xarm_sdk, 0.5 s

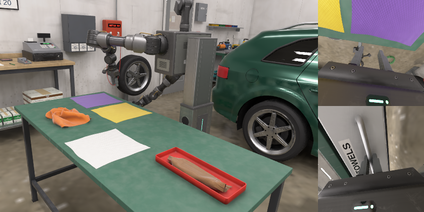R 474 145 692, -3 94 -34, 2 -34 -94, 12. L 529 236 926, 3 -21 -98, 100 0 3, 42. Base. Camera -1121 1257 1389, 70 -64 -31, -66 -75 5
right.set_servo_cartesian([474.0, 144.7, 691.7, -110.0, -0.1, 2.2])
right.set_gripper_position(90)
left.set_servo_cartesian([528.7, 236.0, 925.8, 178.0, 12.1, 89.5])
left.set_gripper_position(327)
base.move(0.0, 0.0, 0.0)

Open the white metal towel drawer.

right.set_servo_cartesian([476.7, 86.2, 690.5, -110.2, 0.0, 2.2])
right.set_gripper_position(0)
left.set_servo_cartesian([528.4, 234.7, 926.4, 178.0, 12.0, 89.5])
